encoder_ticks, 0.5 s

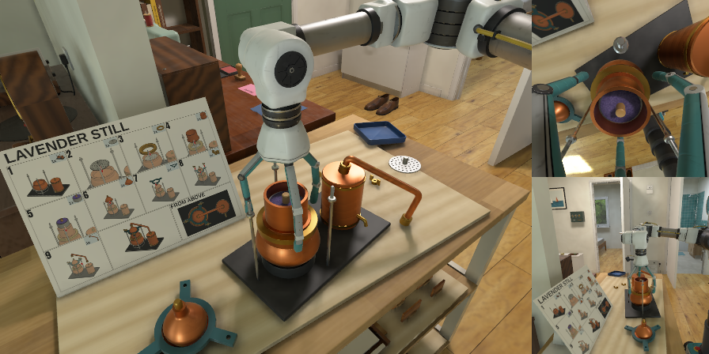R joints 104 26 -95 99 -83 88 42, 489 3 895, 0 0 -100, -86 -50 0, 136, tips 0 -74 199, 64 37 200, -64 37 200. Torso joints 264. Base. Camera 145 322 1329, 63 -51 -58, -66 -75 -7
3236,2345,970,3174,1100,3049,2528,136,0,-74,199,64,37,200,-64,37,200,264,0,0,2048

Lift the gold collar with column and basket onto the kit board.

3231,2345,968,3176,1095,3045,2530,118,0,-63,199,56,32,200,-56,32,200,264,0,0,2048
